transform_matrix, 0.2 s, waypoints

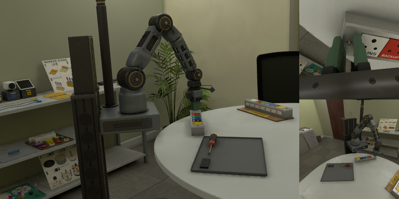R 410 150 65, 1 0 -100, 20 -98 0, 16. Base. Camera 11 -1572 483, 8 98 -20, 99 -10 -7
matrix: 0.980 0.197 0.009 0.410 0.197 -0.980 0.002 0.150 0.010 -0.001 -1.000 0.065; gripper: 0.016
base: 0.000 0.000 0.000

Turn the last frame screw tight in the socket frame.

matrix: 0.981 0.195 0.009 0.410 0.195 -0.981 0.003 0.150 0.009 -0.001 -1.000 0.064; gripper: 0.000
